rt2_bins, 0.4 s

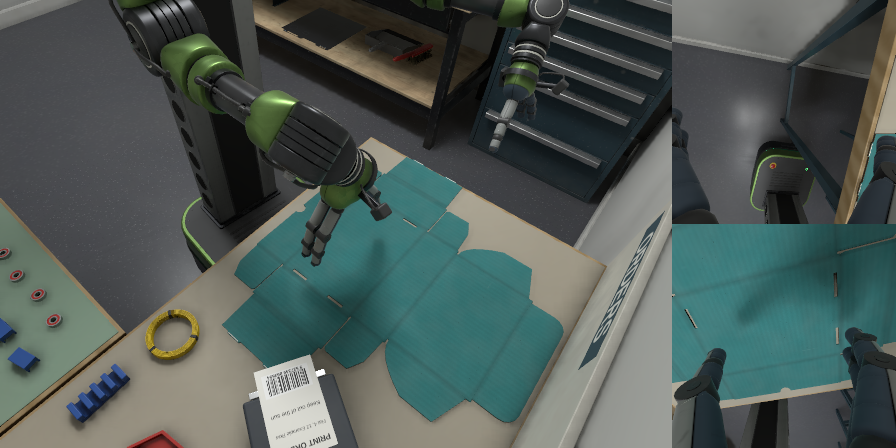R 582 -154 891, 0 0 -100, 1 -100 0, 126, tips 0 -75 146, 12 74 147, -12 74 147. L 610 304 857, 25 -14 -96, 17 -97 18, 126, tips 0 103 127, 12 -102 129, -12 -102 129. Base. Camera 885 -462 1447, -45 43 -78, 67 74 2

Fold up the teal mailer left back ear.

0 129 130 95 128 128 128 0 128 128 128 128 128 128 128 128 128 128 133 106 128 128 128 0 128 128 128 128 128 128 128 128 128 128 128 128
